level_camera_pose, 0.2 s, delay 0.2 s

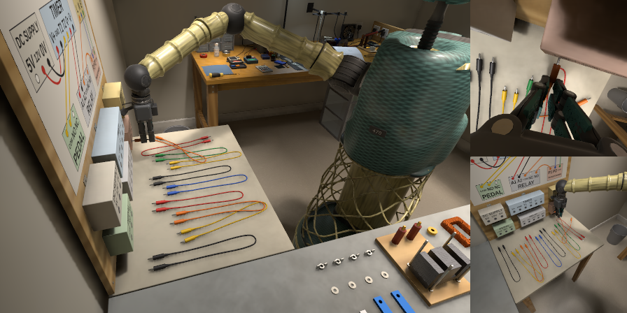R -318 583 880, -3 100 -1, -29 0 96, 10. Base. Camera 676, 2 61 80, 100 -3 0
R420646470497600499471500596010 B500500500

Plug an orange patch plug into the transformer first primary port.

R420646470494600499471500596000
